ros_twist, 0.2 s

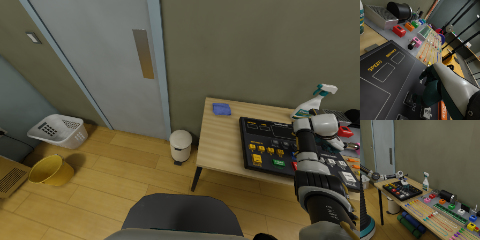R 427 -693 78, 0 -8 -100, -17 -98 7, 27, tips 15 19 124, 15 79 125, 6 44 74, -10 40 66, -21 39 60. Base. Camera 72 5 650, 67 4 -74, 5 -100 0

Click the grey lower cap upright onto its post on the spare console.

twist: {linear: {x: 0.001, y: -0.009, z: 0.075}, angular: {x: 0.01, y: 0.00, z: 0.00}}
gripper: {position: 0.047}
thumb: {thumb_x: 0.004, thumb_y: -0.019, thumb_z: -0.001}
index: {index_x: 0.000, index_y: 0.000, index_z: 0.000}
middle: {middle_x: 0.000, middle_y: 0.000, middle_z: 0.000}
ring: {ring_x: 0.000, ring_y: 0.000, ring_z: 0.000}
little: {little_x: 0.000, little_y: 0.000, little_z: 0.000}
cmd_vel: {linear: {x: 0.000, y: 0.000}, angular: {z: 0.00}}
